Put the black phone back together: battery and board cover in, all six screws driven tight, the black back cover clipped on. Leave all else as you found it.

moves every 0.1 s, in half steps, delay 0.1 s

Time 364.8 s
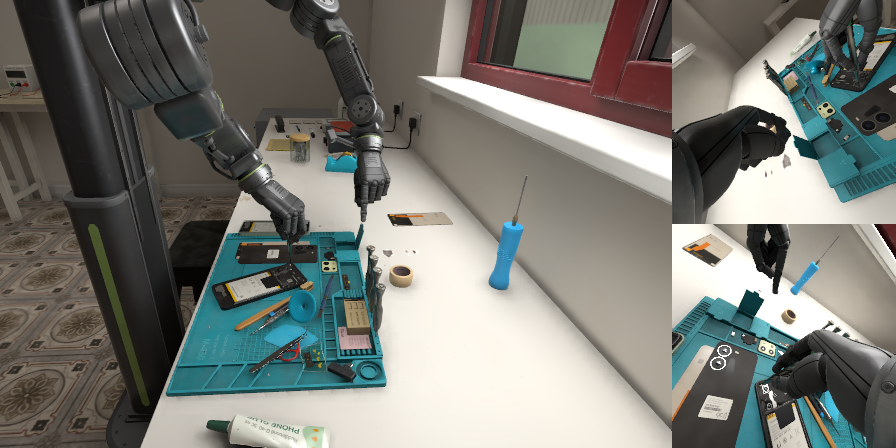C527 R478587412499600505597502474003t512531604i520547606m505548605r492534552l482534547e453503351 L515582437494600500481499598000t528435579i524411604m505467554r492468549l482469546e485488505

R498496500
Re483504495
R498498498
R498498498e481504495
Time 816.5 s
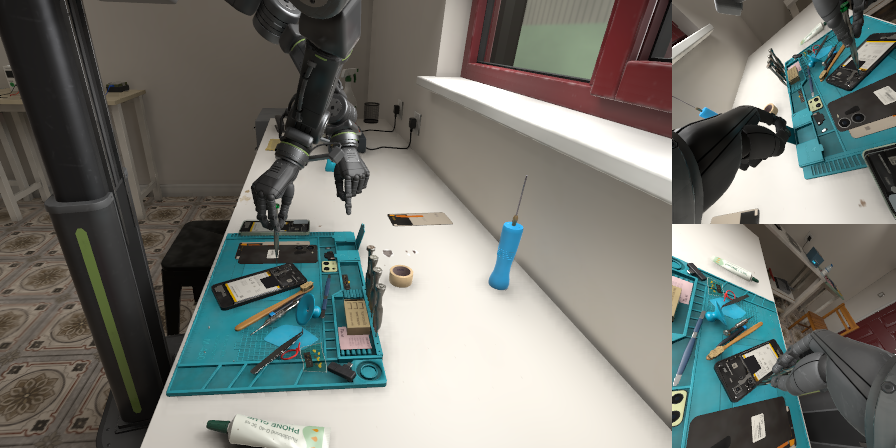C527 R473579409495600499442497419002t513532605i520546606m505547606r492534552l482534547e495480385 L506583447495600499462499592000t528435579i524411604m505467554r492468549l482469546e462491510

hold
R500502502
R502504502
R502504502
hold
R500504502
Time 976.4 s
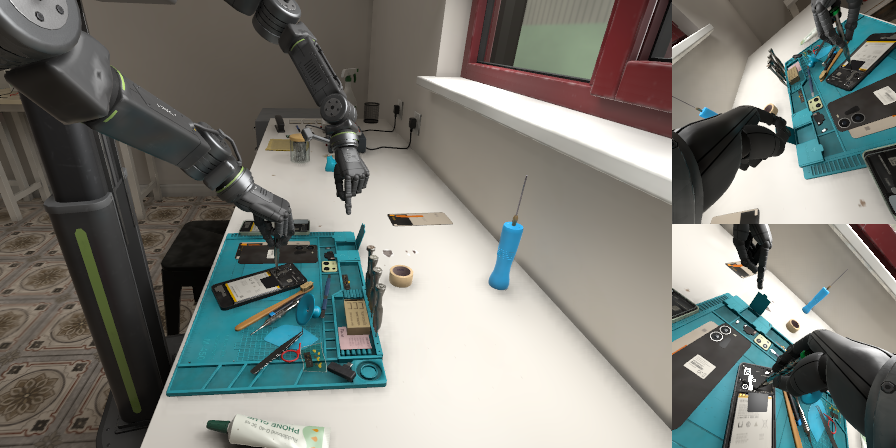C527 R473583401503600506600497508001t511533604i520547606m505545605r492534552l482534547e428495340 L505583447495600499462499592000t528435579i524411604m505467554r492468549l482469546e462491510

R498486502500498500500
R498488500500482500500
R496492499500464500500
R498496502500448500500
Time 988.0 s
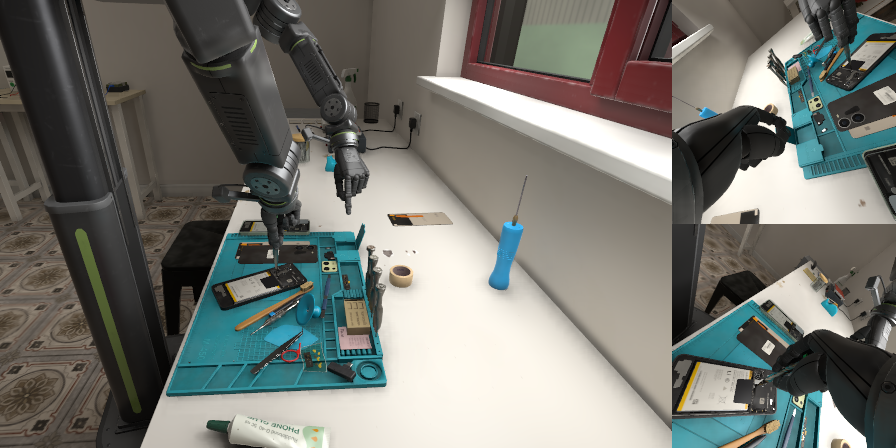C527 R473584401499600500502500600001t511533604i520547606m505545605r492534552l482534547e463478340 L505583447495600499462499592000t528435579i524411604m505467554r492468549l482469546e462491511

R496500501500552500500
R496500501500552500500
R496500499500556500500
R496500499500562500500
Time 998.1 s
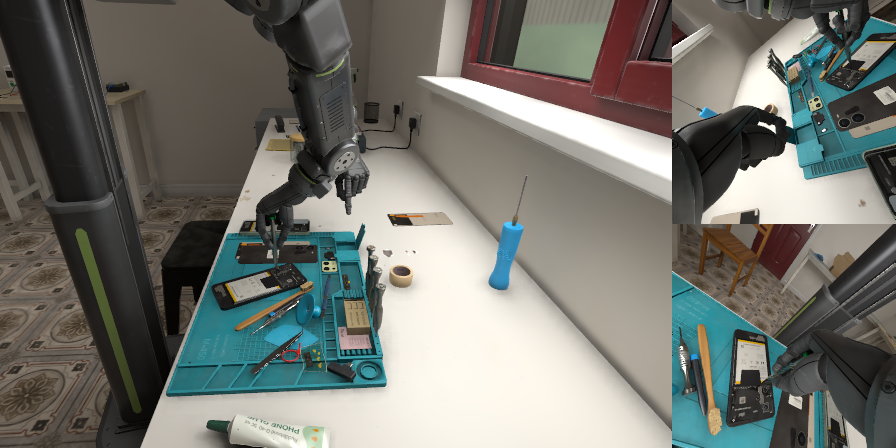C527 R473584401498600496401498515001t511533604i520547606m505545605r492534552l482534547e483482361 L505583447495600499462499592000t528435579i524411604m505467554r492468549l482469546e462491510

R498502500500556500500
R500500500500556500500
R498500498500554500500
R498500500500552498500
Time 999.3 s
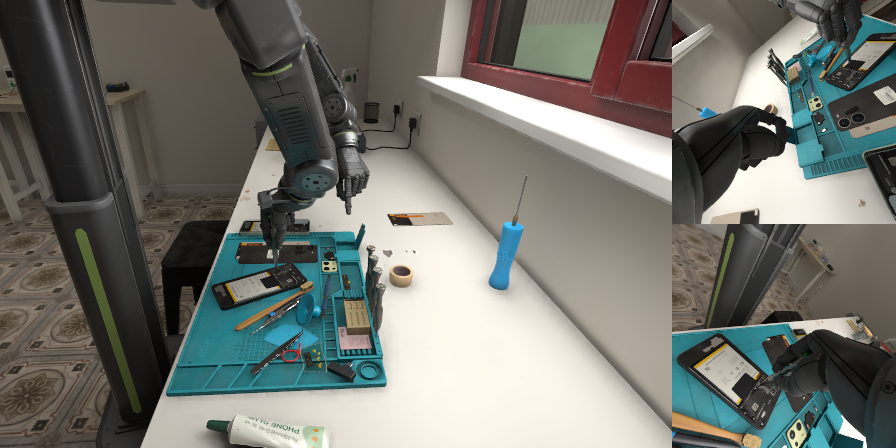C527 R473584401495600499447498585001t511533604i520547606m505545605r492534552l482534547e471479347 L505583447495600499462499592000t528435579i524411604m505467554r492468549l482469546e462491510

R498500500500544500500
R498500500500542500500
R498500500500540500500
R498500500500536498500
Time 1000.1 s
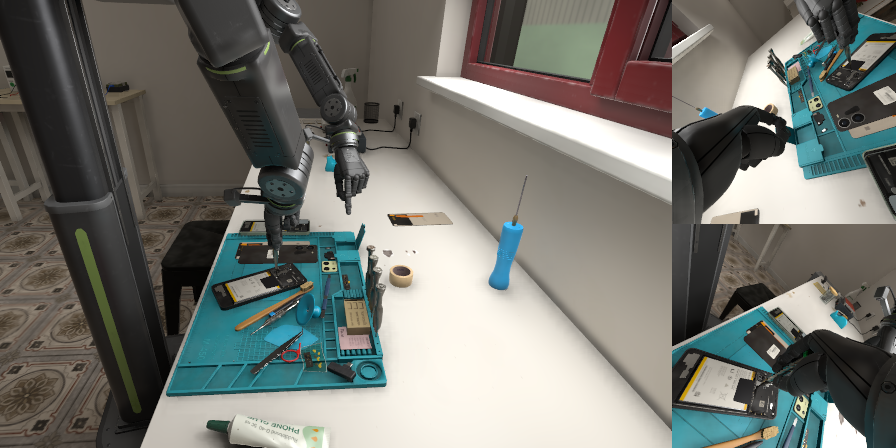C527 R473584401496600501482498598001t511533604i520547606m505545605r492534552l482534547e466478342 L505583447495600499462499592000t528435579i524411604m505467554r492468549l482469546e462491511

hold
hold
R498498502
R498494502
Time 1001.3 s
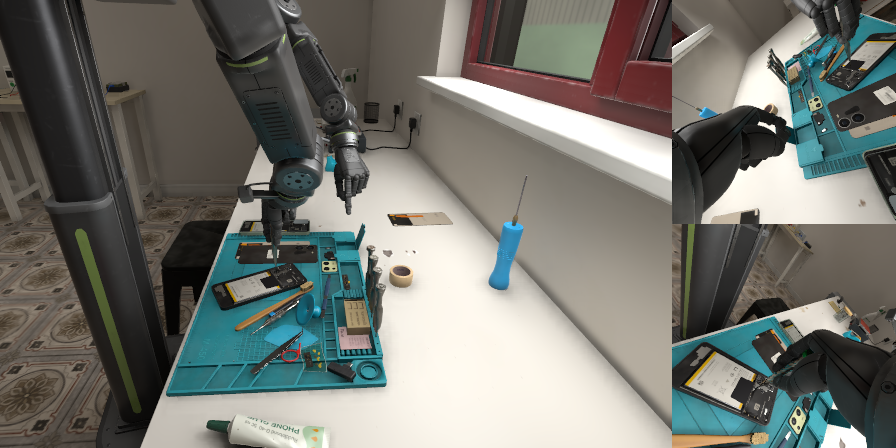C527 R473582401496600500451498587001t511533604i521547606m505545605r492534552l482534547e471478345 L506583447495600499462499592000t528435579i524411604m505467554r492468549l482469546e462491511

R499498504498396500500
R499498504498384500500
R499500504498374500500
R497500504498370500500
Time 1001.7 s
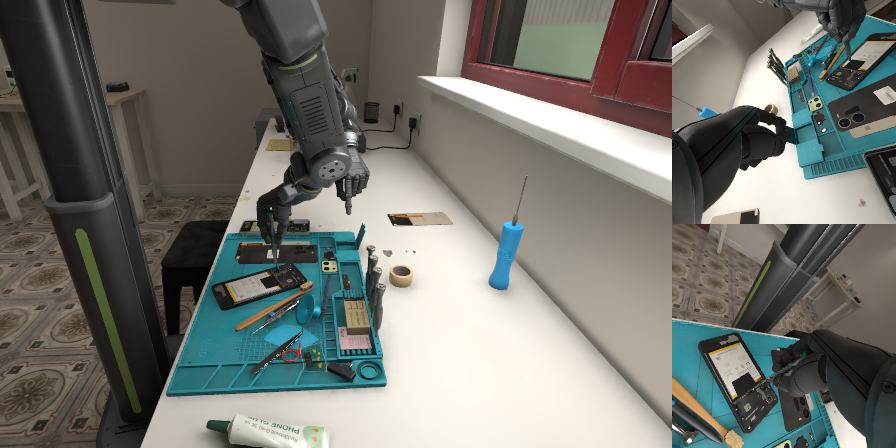C527 R473582401497600498410498543001t511533604i521547606m505545605r492534552l482534547e480480355 L506583447495600499462499592000t528435579i524411604m505467554r492468549l482469546e462491510

R497500504498368500500
R498498502498372500500e551506587
R498498502498380500500
R497498504498390500500
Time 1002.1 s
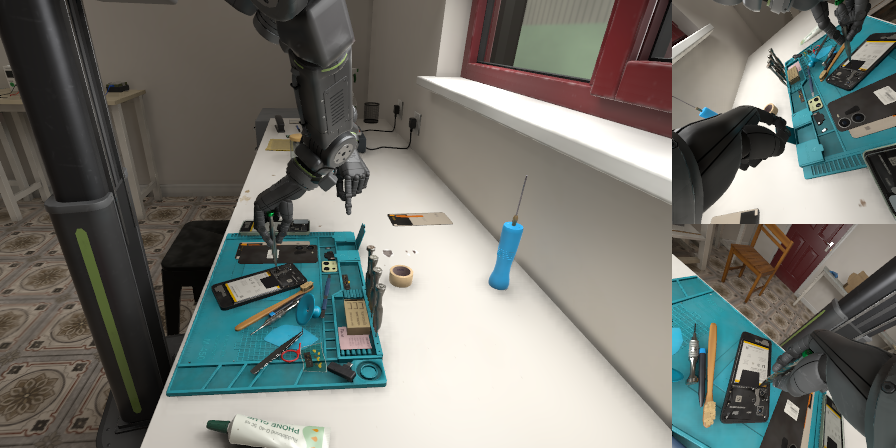C527 R473583401499600496403498474001t511533604i521547606m505545605r492534552l482534547e488481368 L506583447495600499462499592000t528435579i524411604m505467554r492468549l482469546e462491510

R497498504500402500500
R497498504500414500500
R495498503500428500500
R495500503498440500500
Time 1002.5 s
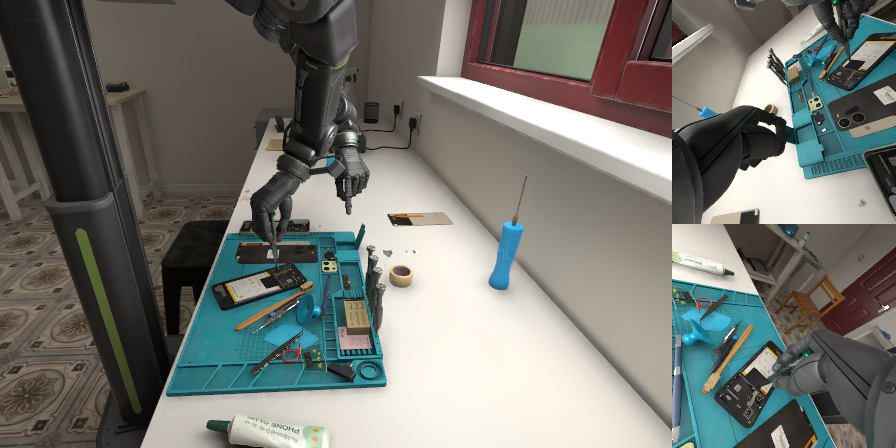C527 R473582401501600497428498431001t511533604i521547606m505545605r492534552l482534547e492482377 L506583447495600499462499592000t528435579i524411604m505467554r492468549l482469546e462491510

R496500501498460500500
R496498501498478500500
R498498502
hold
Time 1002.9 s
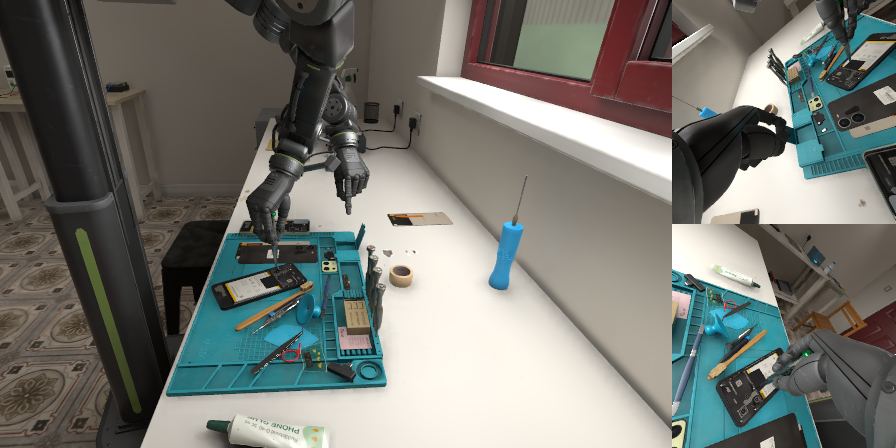C527 R473582402502600496442498419001t511533604i521547606m505545605r492534552l482534547e493482380 L506583447495600499462499592000t528435579i524411604m505467554r492468549l482469546e462491510

hold
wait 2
R506494503496500499500
R516490502494500499500
R533488497494500499500
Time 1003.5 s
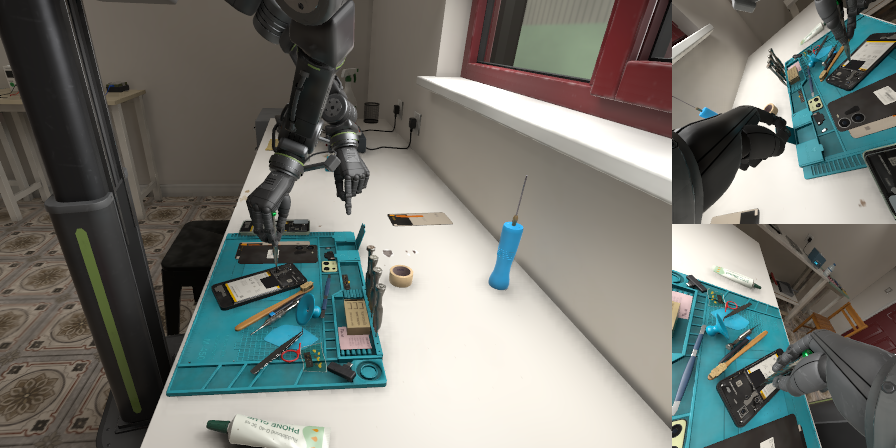C527 R474582402502600495442497419001t511533604i521547606m505545605r492534552l482534547e493482381 L505583447495600499462499592000t528435579i524411604m505467554r492468549l482469546e462491510

R546490491
R553496486498500498500
R551502484500500498500
R541508486
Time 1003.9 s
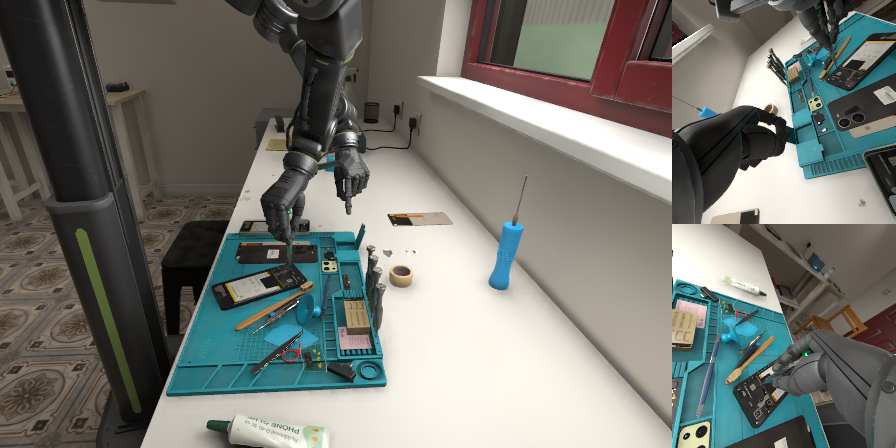C527 R482581400502600493442496419001t511533604i521547606m505545605r492534552l482534547e494480380 L506583447495600499462499592000t528435579i524411604m505467554r492468549l482469546e462491510

R530510491
R515508496500500498500
hold
hold
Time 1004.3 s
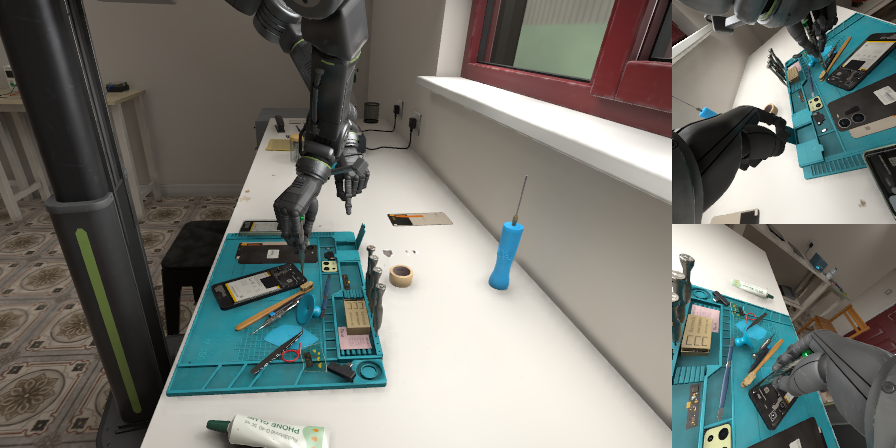C527 R486583398503600494442497419001t511533604i521547606m505545605r492534552l482534547e493480380 L506583447495600499462499592000t528435579i524411604m505467554r492468549l482469546e462491510

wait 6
R497500504
R497500506
R497502508
hold
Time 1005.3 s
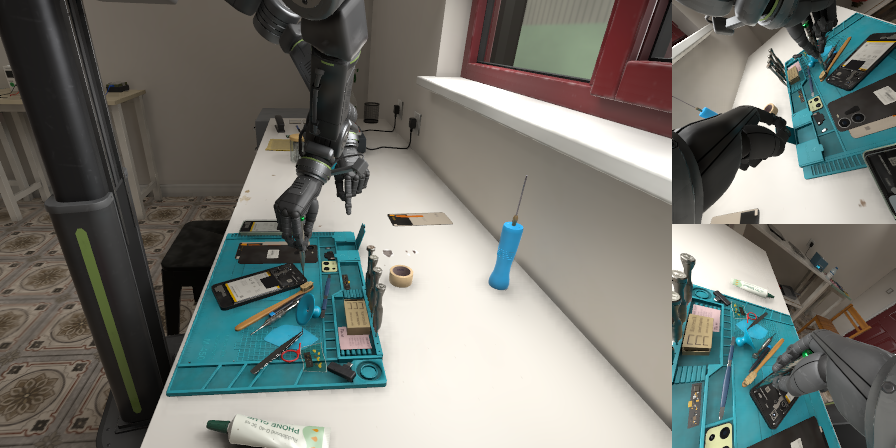C527 R486583399503600494442497419001t511533604i521547606m505545605r492534552l482534547e493481380 L506583447495600499462499592000t528435579i524411604m505467554r492468549l482469546e462491510

R497502506
R497500504
hold
hold
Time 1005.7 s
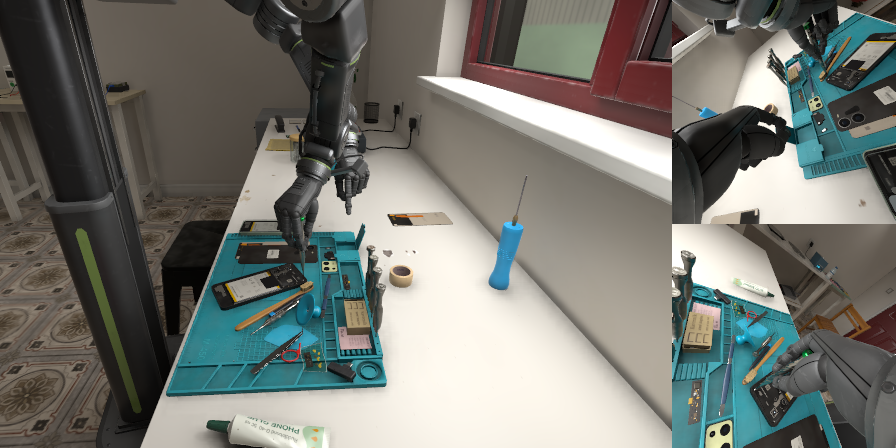C527 R486584399503600494442497419001t511533604i521547606m505545605r492534552l482534547e493481381 L506583447495600499462499592000t528435579i524411604m505467554r492468549l482469546e462491510

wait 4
R498500502
R498502502
R496506501
hold
hold
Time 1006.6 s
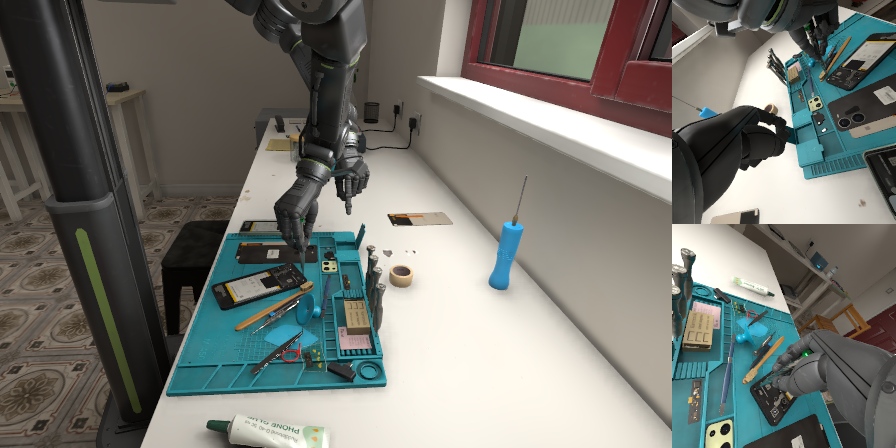C527 R485584399503600494442497419001t511533604i521547606m505545605r492534552l482534547e493482381 L506583447495600499462499592000t528435579i524411604m505467554r492468549l482469546e462491510

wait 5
R500500500
R500502500
R500502500502500500500
R498502502506500503500
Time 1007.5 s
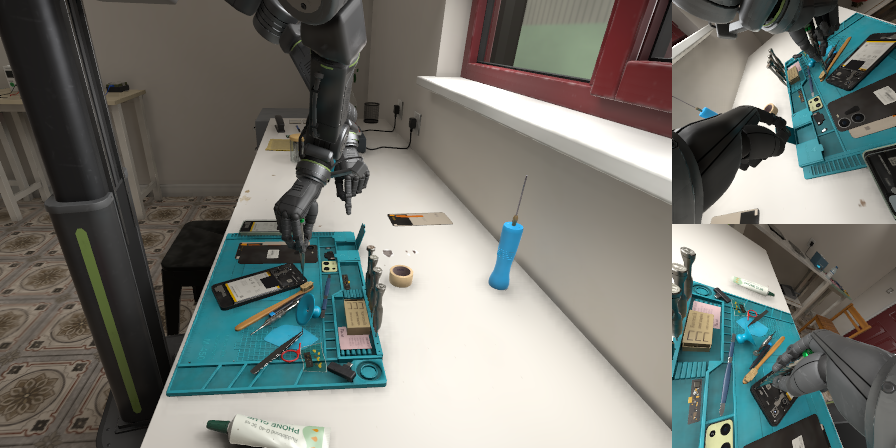C527 R486585399503600494442497419001t511533604i521547606m505544604r492534552l482534547e493482381 L505583447495600499462499592000t528435579i524411604m505467554r492468549l482469546e462491510

R500502502508500503500
R500502500508500503500
R502500500508500503500
R500500500506500503500
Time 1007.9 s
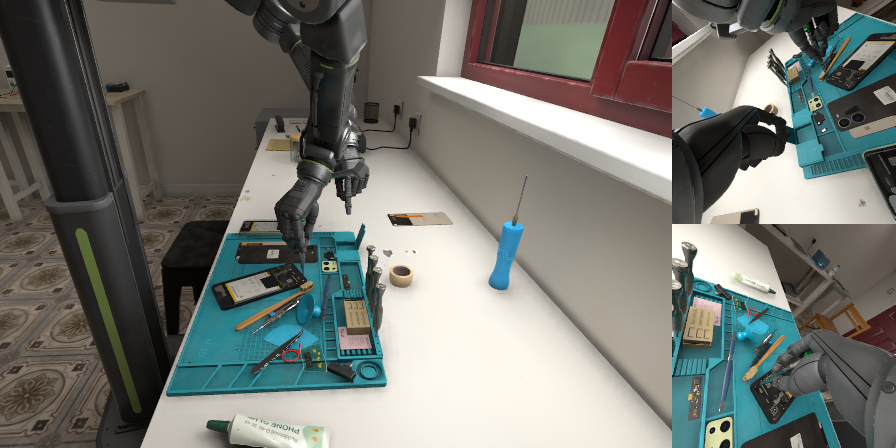C527 R486585399501600497442499419001t511533604i520547606m505544604r492534552l482534547e493481380 L505583447495600499462499592000t528435579i524411604m505467554r492468549l482469546e462491510

hold
hold
R498500502502500500500
hold
hold
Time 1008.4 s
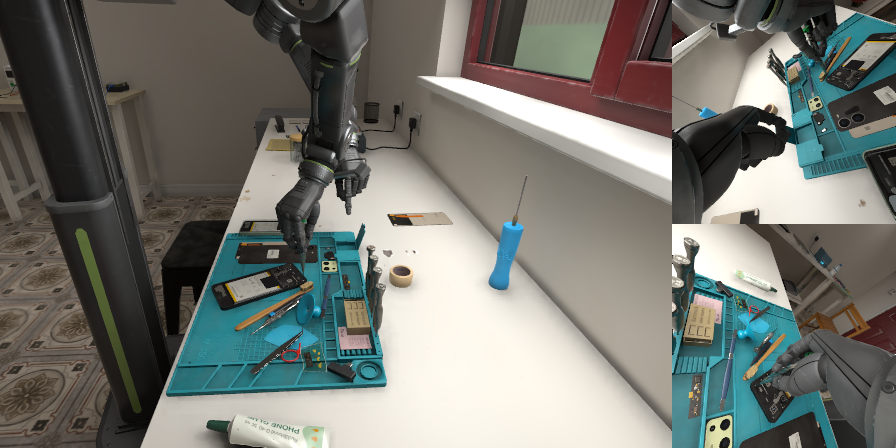C527 R486585399500600500442500419001t511533604i520547606m505544604r492534552l482534547e493481379 L505583447495600499462499592000t528435579i524411604m505467554r492468549l482469546e462491510

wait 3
R498502502
hold
R498502502500502500500
R498502500500508500500
R498502500500516500500
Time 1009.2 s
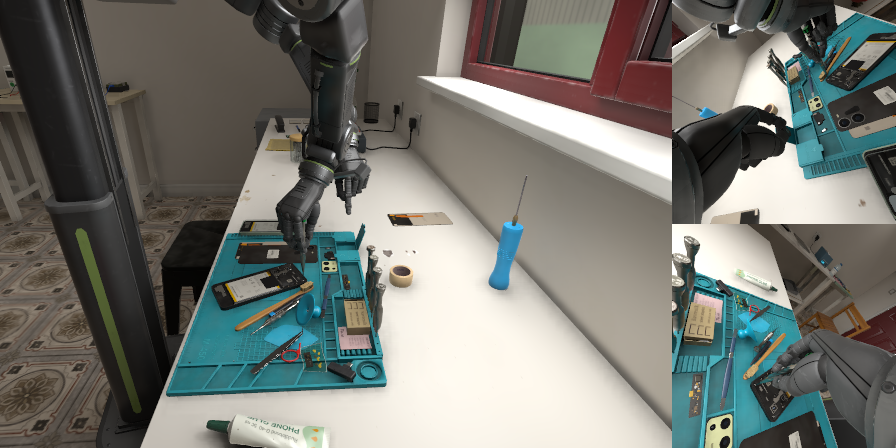C527 R486585400500600500441500419001t511533604i520547606m505544604r492534552l482534547e493481379 L505583447495600499462499592000t528435579i524411604m505467554r492468549l482469546e462491510

R500502500500530500500
R500502500500544500500e496502489
R498502500500560500500
R498502500500572500500
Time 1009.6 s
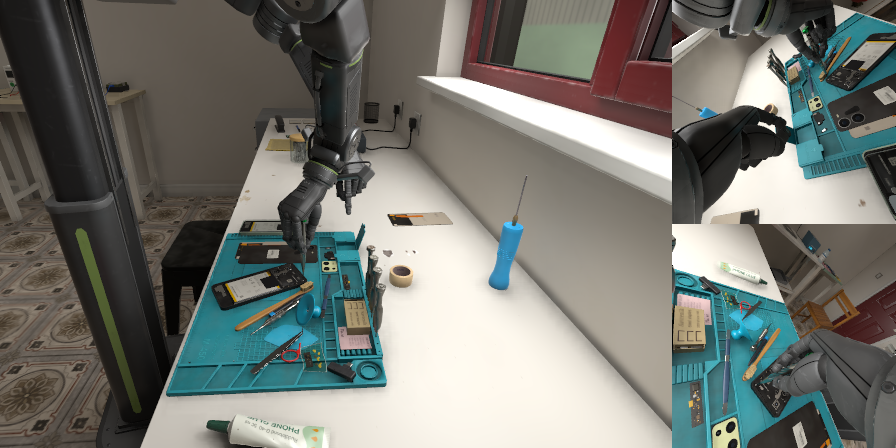C527 R486585399500600500426500433000t511533604i520547606m505544604r492534552l482534547e492481377 L505583447495600499462499592000t528435579i524411604m505467554r492468549l482469546e462491510

R498502500500584500500
R500500498500590500500
R500500498500594500500
R500500498500594500500
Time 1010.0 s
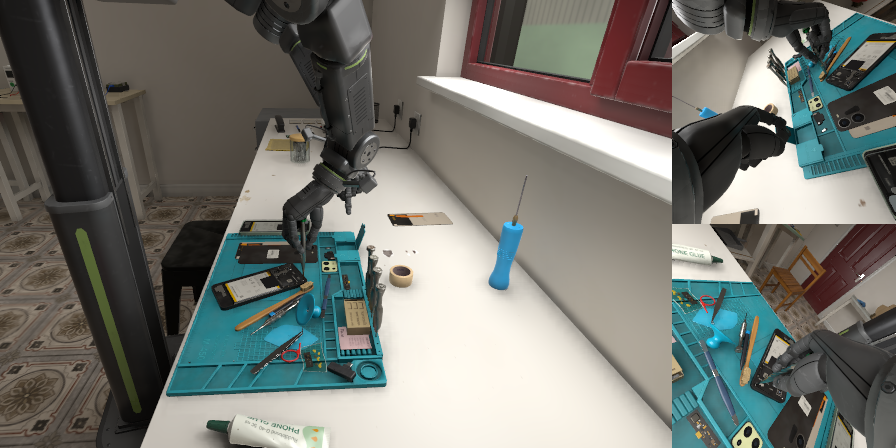C527 R486585399500600500403500474000t511533604i520547606m505544604r492534552l482534547e489482370 L505583447495600499462499592000t528435579i524411604m505467554r492468549l482469546e462491510

R500500498500594500500
R498500498500592500500
R498500498500590500500
R498500498500588500500
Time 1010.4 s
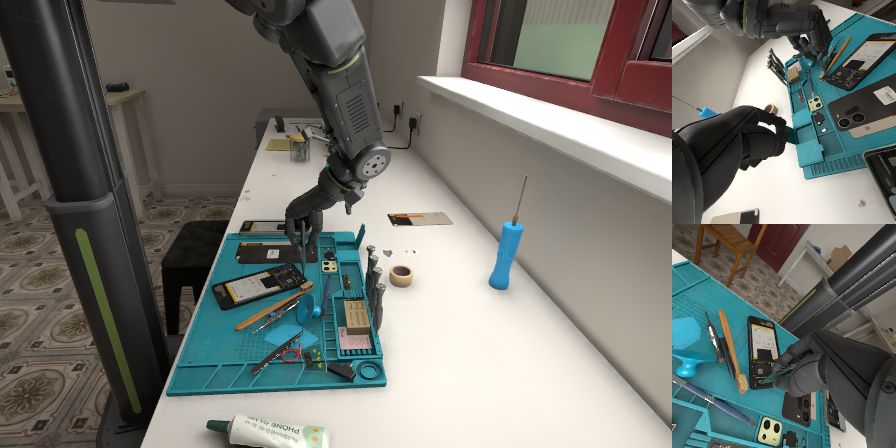C527 R487585399500600499403500524000t511533604i520547606m505544604r492534552l482534547e484482362 L505583447495600499462499592000t528435579i524411604m505467554r492468549l482469546e462491510

R498502498500586500500
R498500498500584498500
R496500497500582498500
R496500497500580498500
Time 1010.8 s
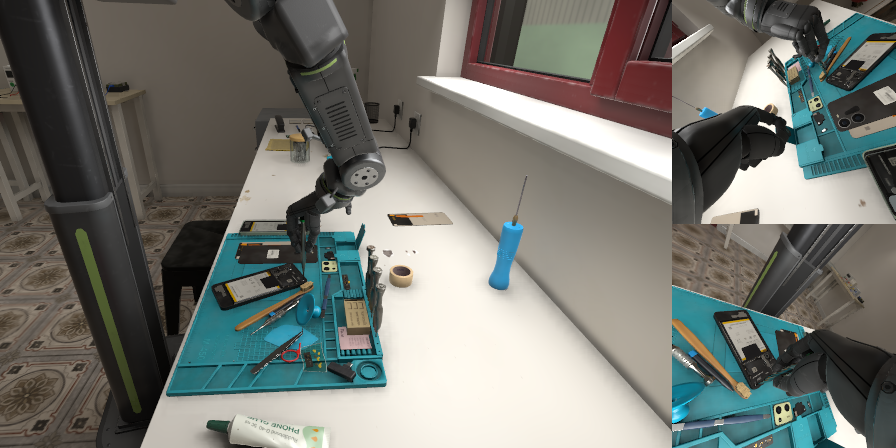C527 R487585399500600499424500565000t511533604i520547606m505544604r492534552l482534547e478481354 L505583447495600499462499592000t528435579i524411604m505467554r492468549l482469546e462491510

R496500497500578500500
R496500499500576500500
R496500499502572500500
R498500500500570500500
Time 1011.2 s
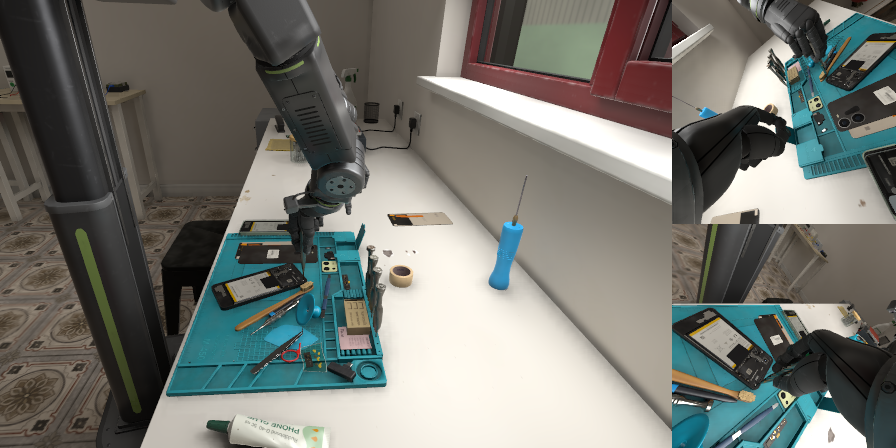C527 R486585398500600499457500590000t511533604i520547606m505544604r492534552l482534547e473480348 L505583447495600499462499592000t528435579i524411604m505467554r492468549l482469546e462491510

R496500497500568500500
R496500499500564500500
R496500499500560498500
R496500499500558498500
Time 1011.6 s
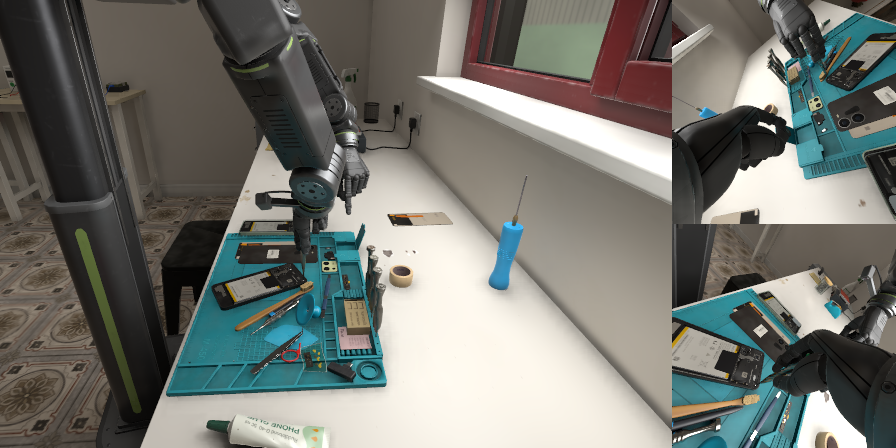C527 R486585398499600500491500600000t511533604i520547606m505544604r492534552l482534547e468479344 L505583447495600499462499592000t528435579i524411604m505467554r492468549l482469546e462491510

R496500501500556500500
R494502499500554500500
R496500501500552500500
R496500501500550500500
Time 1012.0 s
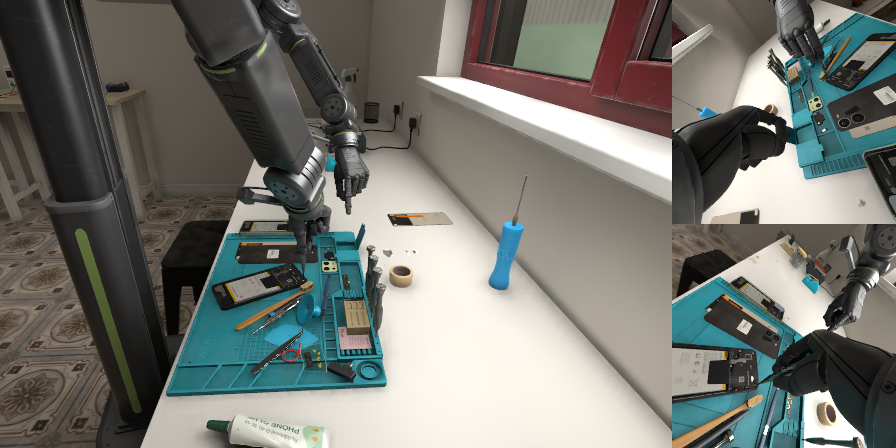C527 R486585398499600500521500598000t511533604i520547606m505544604r492534552l482534547e464479341 L505583447495600499462499592000t528435579i524411604m505467554r492468549l482469546e462491510

R496500501500550500500
R494500499500550500500
R494500499500552500500
R496500499500554498500
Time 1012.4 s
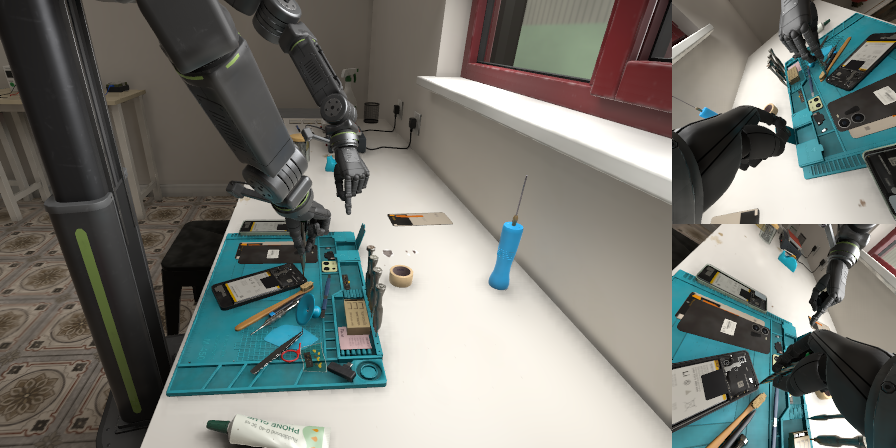C527 R486585398499600500547500588001t511533604i520547606m505544604r492534552l482534547e458480339 L505583447495600499462499592000t528435579i524411604m505467554r492468549l482469546e462491510

R496500501500560498500
R496500501500568500500
R496500501500574500500
R496502501500578500500
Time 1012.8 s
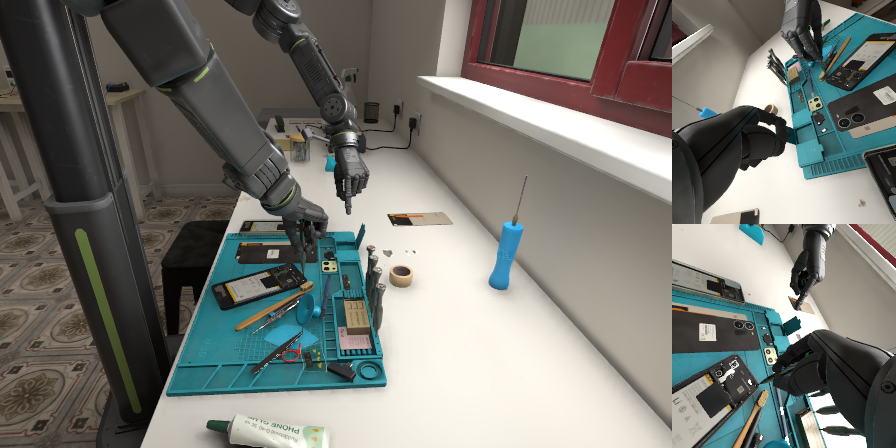C527 R486585398499600500574500567001t511533604i520547606m505544604r492534552l482534547e453483338 L505583447495600499462499592000t528435579i524411604m505467554r492468549l482469546e462491510

R495500503500576500500
R495500503500574500500
R496500501498568500500
R496500501498562500500
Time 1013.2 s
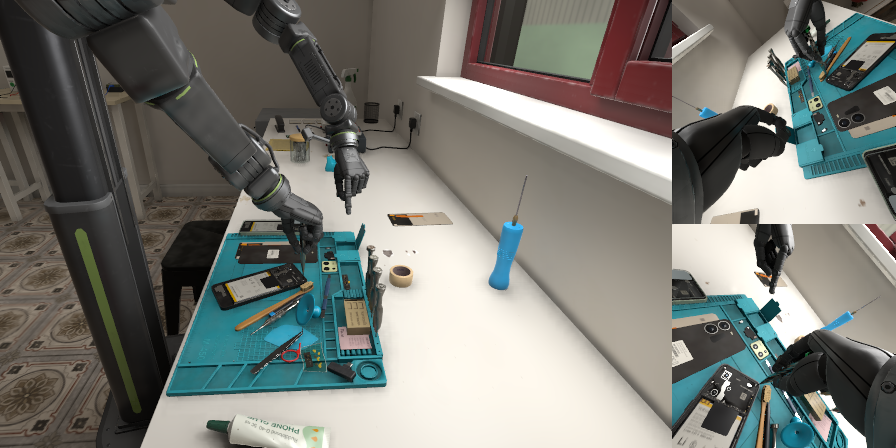C527 R485585399499600501595500532001t511533604i520547606m505544604r492534552l482534547e449488339 L505583447495600499462499592000t528435579i524411604m505467554r492468549l482469546e462491510

R496500501498548500500
R496502501500536500500
R496500501500522500500
hold
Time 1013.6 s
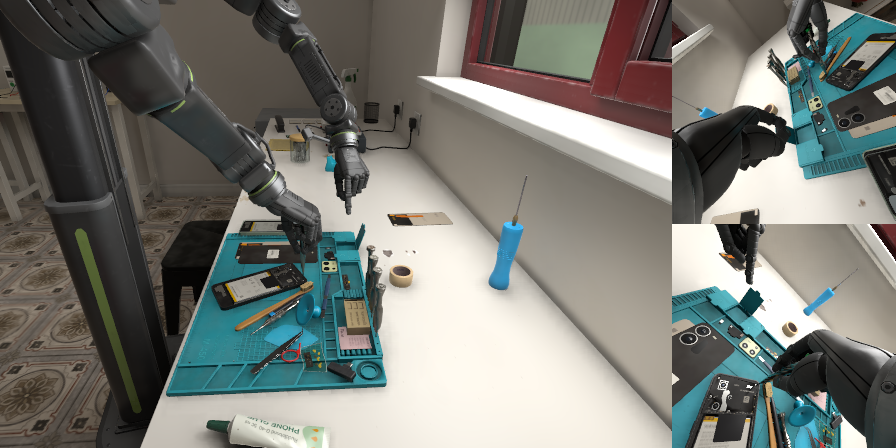C527 R485585398499600501600500510001t511533604i520547606m505544605r492534552l482534547e447492341 L505583447495600499462499592000t528435579i524411604m505467554r492468549l482469546e462491510

hold
hold
hold
R498498502
R498494502
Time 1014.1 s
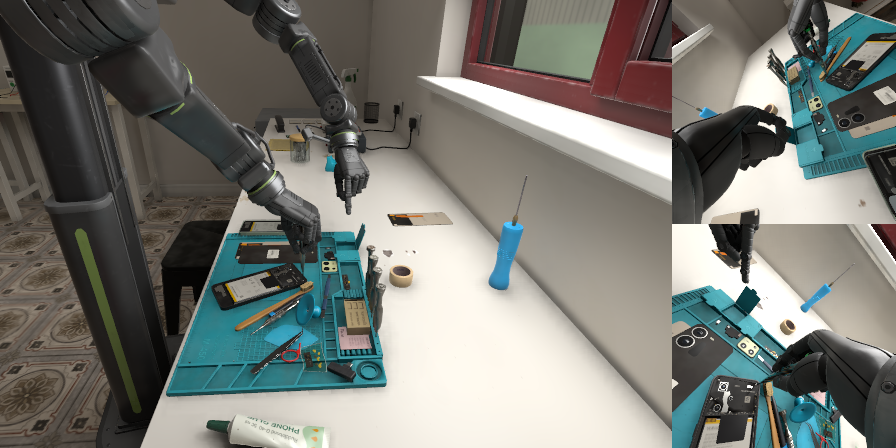C527 R485585399499600501600501508001t511533604i520547606m505544605r492534552l482534547e446492341 L505583447495600499462499592000t528435579i524411604m505467554r492468549l482469546e462491510

R500488502
R500484500500498498500
R498486500500482498500
R496492501500464500500
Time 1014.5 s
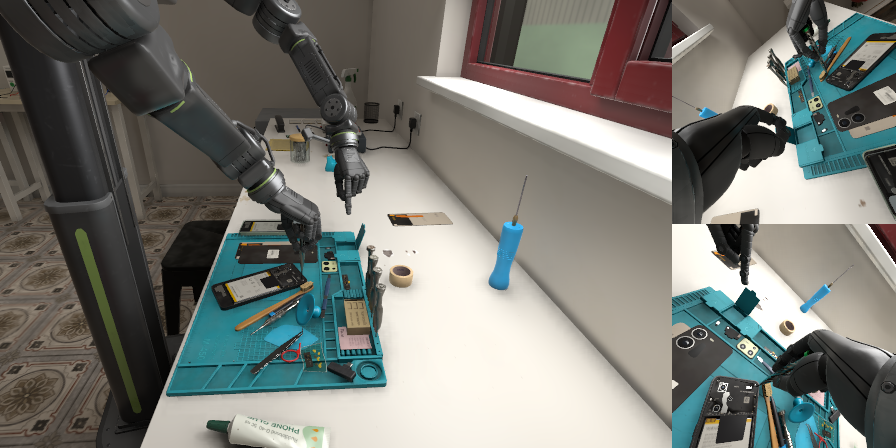C527 R485583398500600500600500508001t511533604i521547606m505545605r492534552l482534547e447490340 L505583447495600499462499592000t528435579i524411604m505467554r492468549l482469546e462491510

R496496501500448500500
R498498500500438500500
R498498500500430500500
R500498498500422500500
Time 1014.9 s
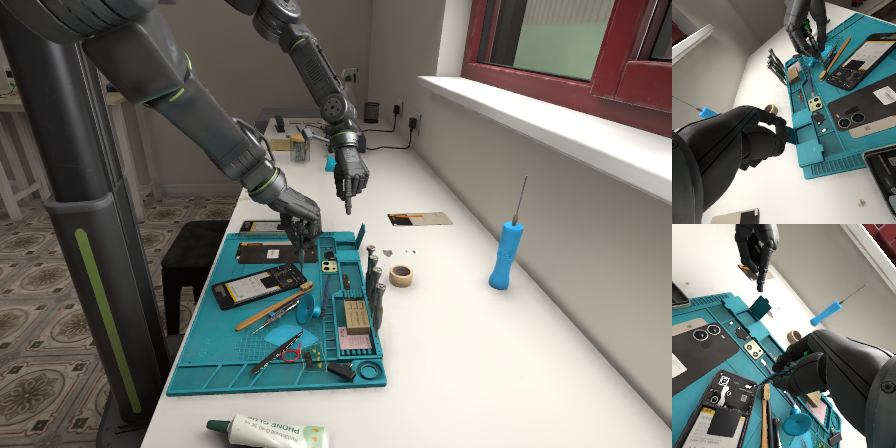C527 R485583399500600500593500536001t511533604i521547606m505545605r492534552l482534547e449486338 L505583447495600499462499592000t528435579i524411604m505467554r492468549l482469546e462491510

R498498498500414500500
R500498498500406500500
R500498500500394500500
R502498502502386500500
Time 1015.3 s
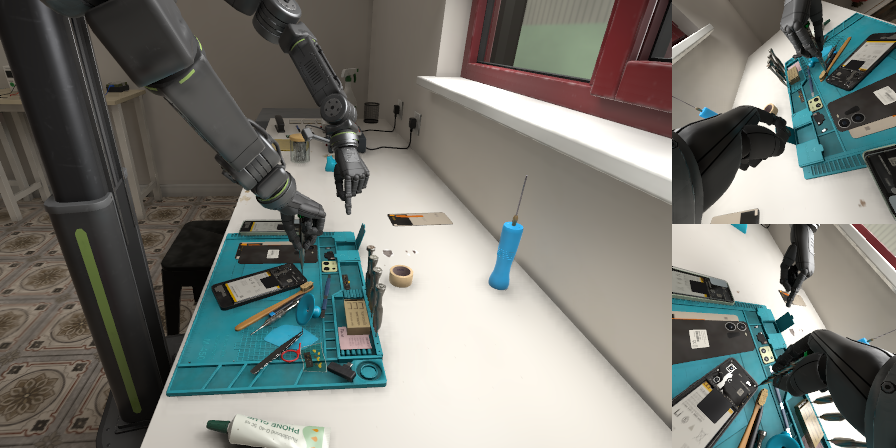C527 R485583398499600499566501575001t511533604i521547606m505544605r492534552l482534547e454481337 L505583447495600499462499592000t528435579i524411604m505467554r492468549l482469546e462491510

R504496501502376500500e605462541
R507496497502368500500
R503498494498360500500
R503498494496356499500
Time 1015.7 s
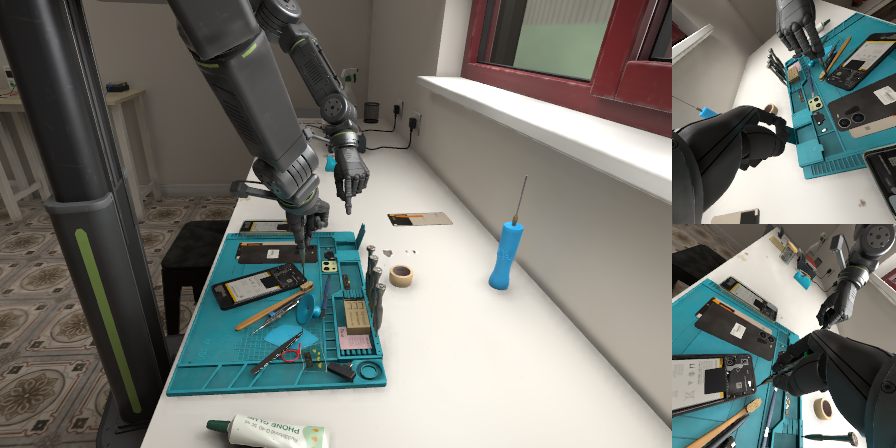C527 R486583399500600501504499600001t511533604i521547606m505544605r492534552l482534547e470476344 L506583447495600499462499592000t528435579i524411604m505467554r492468549l482469546e462491510

R503498496496354499500
R504498499496352501500
R502498502496354501500
R504498503498356500500
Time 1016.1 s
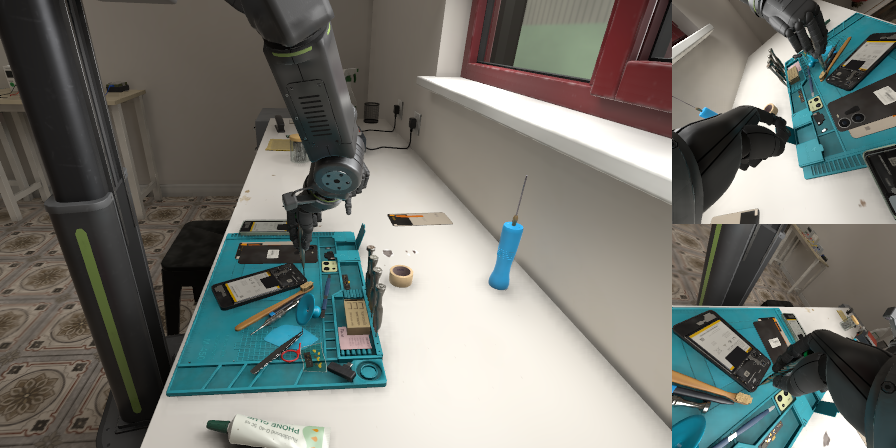C527 R486583399500600501430500572001t511533604i521547606m505544605r492534552l482534547e482476355 L505583447495600499462499592000t528435579i524411604m505467554r492468549l482469546e462491510

R501498504498364500500
R501498504498370500500e540514577
R499498506498380500500e528518565
R499500508498388500500
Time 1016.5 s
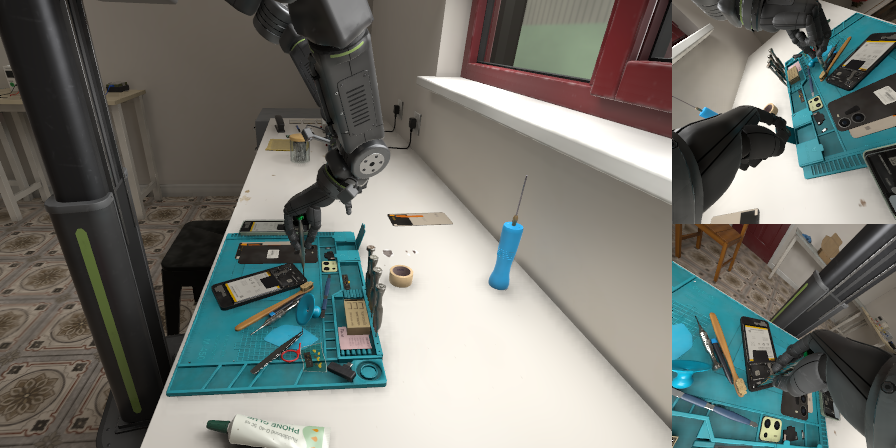C527 R486583399500600501400500505001t511533604i521547606m505544605r492534552l482534547e489478367 L506583447495600499462499592000t528435579i524411604m505467554r492468549l482469546e462491510

R499500508498400500500
R497500508498408498500
R497500506500418498500
R497498506500426498500
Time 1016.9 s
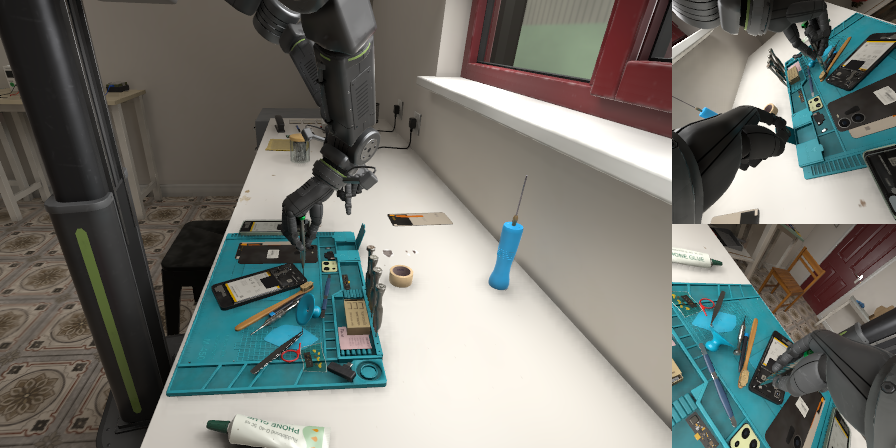C527 R486583399500600500413500451001t511533604i521547606m505544605r492534552l482534547e492479375 L506583447495600499462499592000t528435579i524411604m505467554r492468549l482469546e462491510

R495498503500434500500
R495498503498440500500
R497498504500458500500
hold
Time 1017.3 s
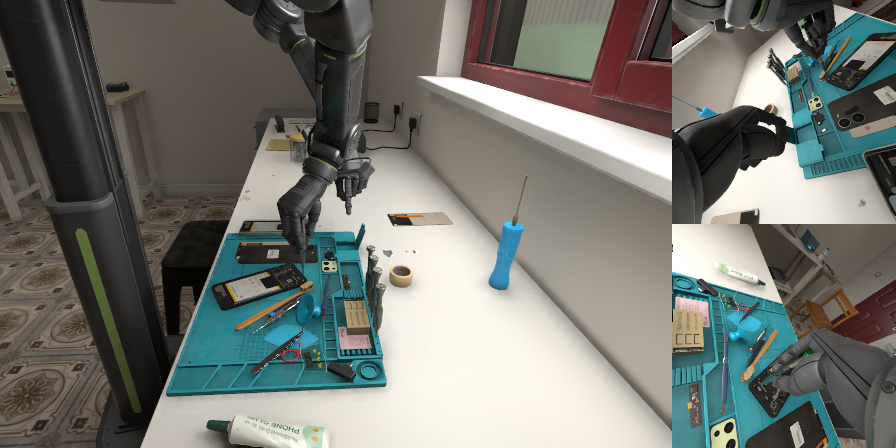C527 R486583399500600500437500423001t511533604i521547606m505544605r492534552l482534547e494478380 L506583447495600499462499592000t528435579i524411604m505467554r492468549l482469546e462491510

hold
hold
hold
hold
hold
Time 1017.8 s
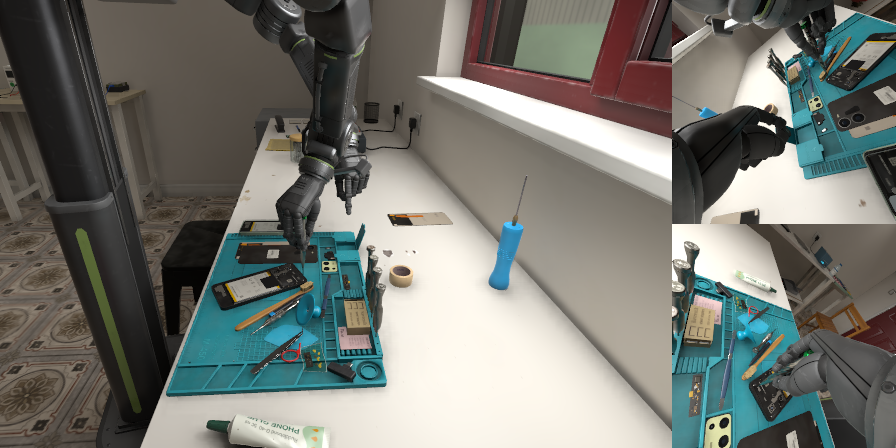C527 R486583400500600500442500419001t511533604i521547606m505544605r492534552l482534547e494478380 L506583447495600499462499592000t528435579i524411604m505467554r492468549l482469546e462491510

R496500499496500497500
R494502497495500493500
R492504497495500493500
R492504497497500493500
hold
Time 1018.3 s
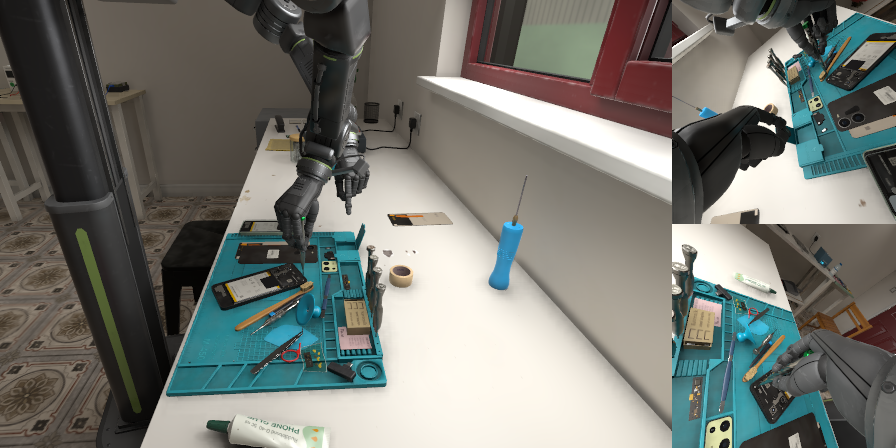C527 R486584399503600498442500419001t511533604i521547606m505544605r492534552l482534547e494479381 L506583447495600499462499592000t528435579i524411604m505467554r492468549l482469546e462491510

R496502499498500498500
hold
hold
hold
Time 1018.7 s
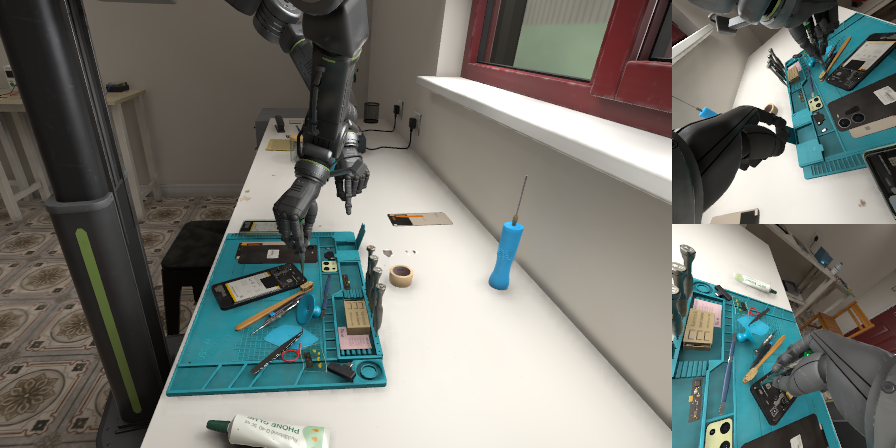C527 R485584399504600497442500419001t511533604i521547606m505544605r492534552l482534547e494479381 L506583447495600499462499592000t528435579i524411604m505467554r492468549l482469546e462491510

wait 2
R498498502
R497498504
R497502504
R497504504
R498504502
hold
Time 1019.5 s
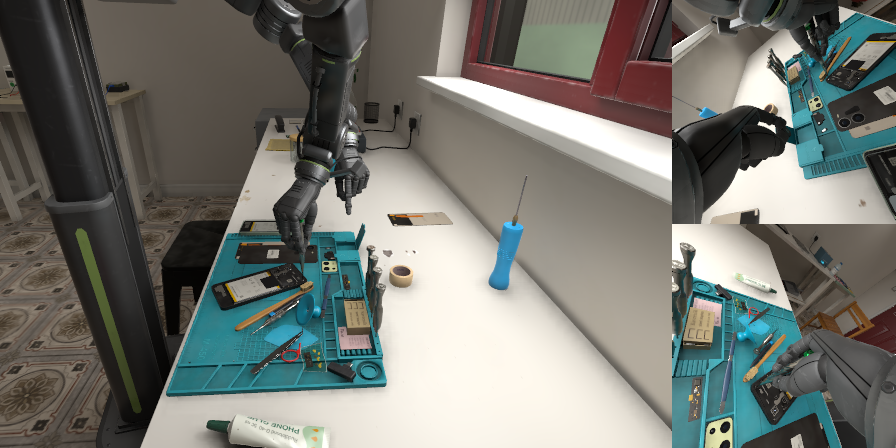C527 R485585399504600497442500419001t511533604i521547606m505544605r492534552l482534547e494480381 L506583447495600499462499592000t528435579i524411604m505467554r492468549l482469546e462491510

hold
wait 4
R498496502
R498494502
hold
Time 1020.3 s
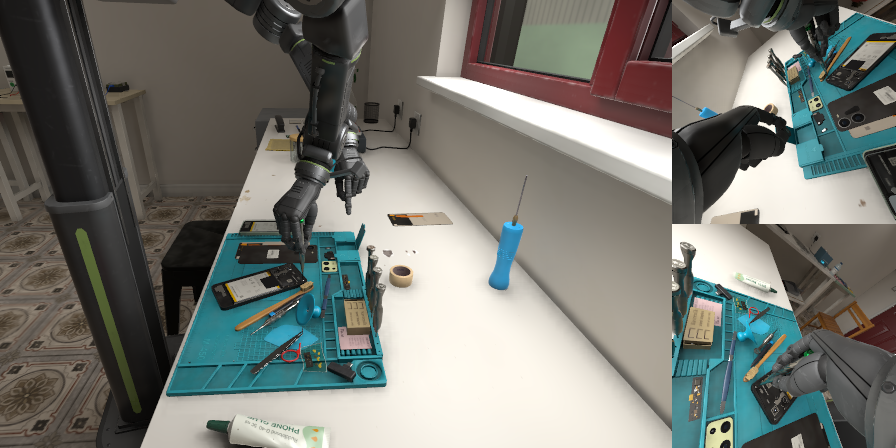C527 R485585399504600497442500419001t511533604i521547606m505544605r492534552l482534547e494480381 L506583447495600499462499592000t528435579i524411604m505467554r492468549l482469546e462491510

R500494500
hold
hold
hold
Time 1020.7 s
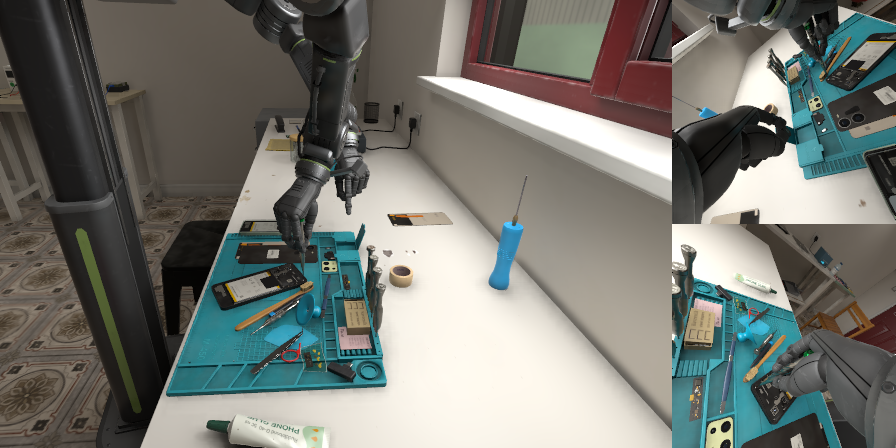C527 R486584399504600497442500419001t511533604i521547606m505544605r492534552l482534547e494479381 L506583447495600499462499592000t528435579i524411604m505467554r492468549l482469546e462491510

hold
hold
hold
hold
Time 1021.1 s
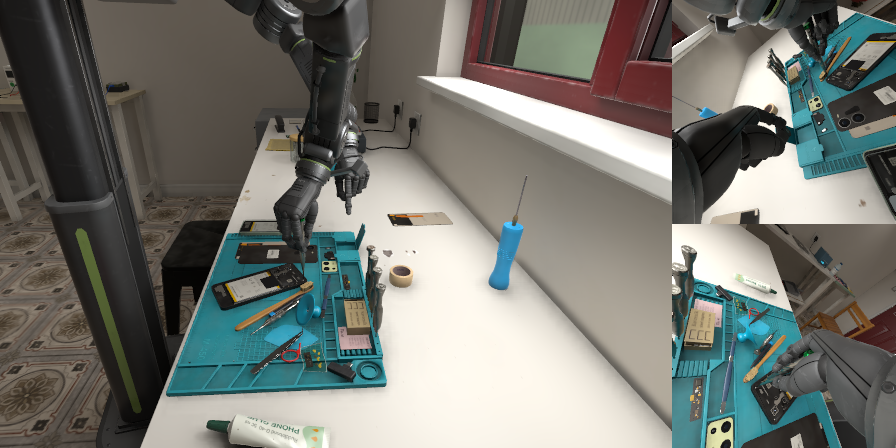C527 R486584399504600497442500419001t511533604i521547606m505544605r492534552l482534547e494479381 L506583447495600499462499592000t528435579i524411604m505467554r492468549l482469546e462491510

hold
R496500501
R496502501
R496504501
R498504502
hold
